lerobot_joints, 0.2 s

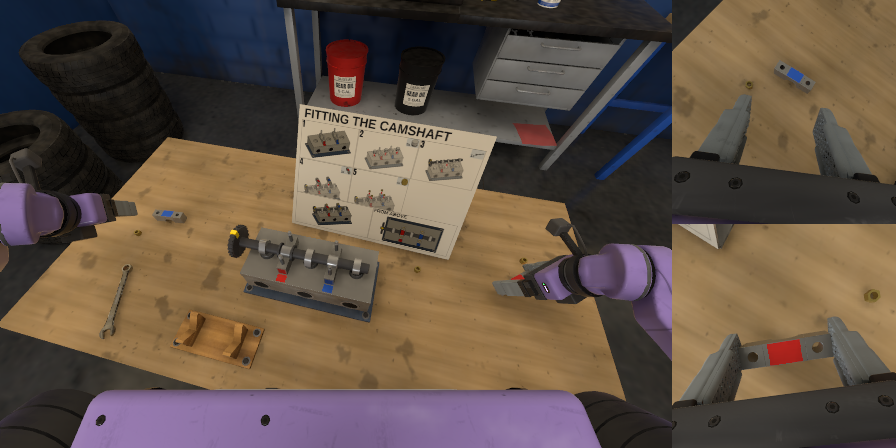R joints 115 124 58 139 51 86 -33, 344 -390 67, 34 16 -93, 44 -90 0, 79. L joints 134 114 58 134 33 92 10, 440 453 178, 60 16 -79, 26 -97 0, 60. Torso joints 746. Base. Head 0 56. Camera 121 0 610, 56 0 -83, 0 -100 0
{"right_j1.pos": 115.4, "right_j2.pos": 124.5, "right_j3.pos": 58.1, "right_j4.pos": 139.1, "right_j5.pos": 51.0, "right_j6.pos": 85.6, "right_j7.pos": -33.2, "right_grip.pos": 84, "left_j1.pos": 133.8, "left_j2.pos": 114.3, "left_j3.pos": 57.6, "left_j4.pos": 133.9, "left_j5.pos": 32.9, "left_j6.pos": 92.1, "left_j7.pos": 10.1, "left_grip.pos": 64, "t1.pos": 746.3, "forward.pos": 0.0, "left.pos": 0.0, "turn_left.pos": 0.0, "pan.pos": 0.0, "tilt.pos": 56.0}

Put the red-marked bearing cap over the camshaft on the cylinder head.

{"right_j1.pos": 117.4, "right_j2.pos": 119.3, "right_j3.pos": 62.6, "right_j4.pos": 140.3, "right_j5.pos": 53.9, "right_j6.pos": 91.6, "right_j7.pos": -33.4, "right_grip.pos": 74, "left_j1.pos": 133.8, "left_j2.pos": 114.3, "left_j3.pos": 57.6, "left_j4.pos": 133.8, "left_j5.pos": 32.9, "left_j6.pos": 92.0, "left_j7.pos": 10.0, "left_grip.pos": 64, "t1.pos": 746.4, "forward.pos": 0.1, "left.pos": 0.0, "turn_left.pos": 0.0, "pan.pos": 0.0, "tilt.pos": 56.0}
